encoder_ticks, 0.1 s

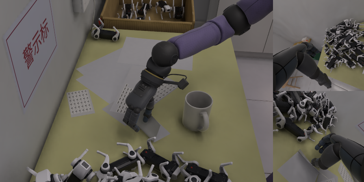R joints 5 35 0 91 37 -54 -4, 473 -424 52, 3 0 -100, 100 7 2, 28, tips 17 18 105, 26 62 107, 7 62 107. L joints 68 5 -59 105 28 -114 67, 477 -7 341, 0 0 -100, -100 0 0, 83, tips 17 11 104, 26 -92 107, 7 -92 107. Torso joints 394. Camera 914 69 716, -50 -58 -64, -77 64 2
2106,2445,2048,3085,2472,1439,1998,28,17,18,105,26,62,107,7,62,107,2824,2106,1380,3247,2367,756,2811,83,17,11,104,26,-92,107,7,-92,107,394

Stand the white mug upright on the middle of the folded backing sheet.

2124,2492,2043,3104,2564,1409,1937,35,17,12,105,26,68,107,7,68,107,2824,2106,1380,3247,2367,756,2811,83,17,11,104,26,-92,107,7,-92,107,394
